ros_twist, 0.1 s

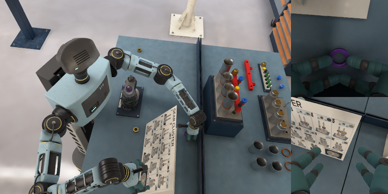R 502 -219 1164, 37 34 -86, 66 -75 -1, 70, tips 19 -43 130, 19 43 131, -19 43 131, -19 -42 131. L 594 218 855, 0 0 -100, -45 89 0, 21, tips 19 18 107, 19 -19 107, -19 -5 108, -19 5 108. Base. Camera 604 -422 2113, -25 49 -83, 87 50 3

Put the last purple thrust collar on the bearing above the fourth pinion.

right_twist: {linear: {x: 0.005, y: 0.001, z: -0.002}, angular: {x: 0.00, y: 0.00, z: 0.00}}
right_gripper: {position: 0.070}
right_thumb: {thumb_x: 0.000, thumb_y: 0.000, thumb_z: 0.000}
right_index: {index_x: 0.000, index_y: 0.000, index_z: 0.000}
right_middle: {middle_x: 0.000, middle_y: 0.000, middle_z: 0.000}
right_ring: {ring_x: 0.000, ring_y: 0.000, ring_z: 0.000}
left_twist: {linear: {x: -0.005, y: 0.007, z: 0.088}, angular: {x: 0.00, y: 0.00, z: 0.00}}
left_gripper: {position: 0.006}
left_thumb: {thumb_x: 0.000, thumb_y: 0.000, thumb_z: 0.000}
left_index: {index_x: 0.000, index_y: 0.000, index_z: 0.000}
left_middle: {middle_x: 0.000, middle_y: 0.000, middle_z: 0.000}
left_ring: {ring_x: 0.000, ring_y: 0.000, ring_z: 0.000}
cmd_vel: {linear: {x: 0.000, y: 0.000}, angular: {z: 0.00}}
